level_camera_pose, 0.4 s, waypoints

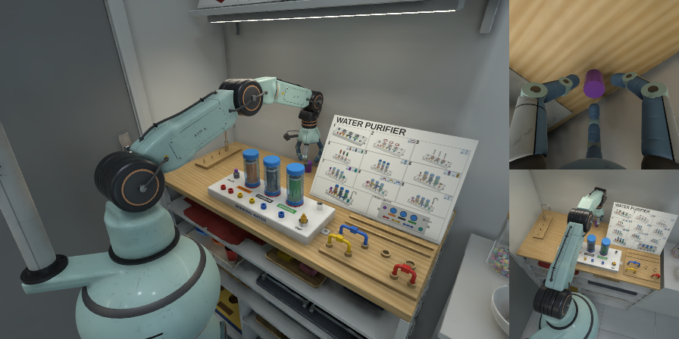R 192 538 1045, 1 100 1, 37 -1 93, 52, tips 0 -32 147, 31 17 147, -30 18 146. Base. Camera 591, -3 48 88, 100 5 0
R548635511501600501537499593052t500500500i500500500m500500500 B500500500

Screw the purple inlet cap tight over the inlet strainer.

R548638511501600501537499593038t500510500i494497500m506496500
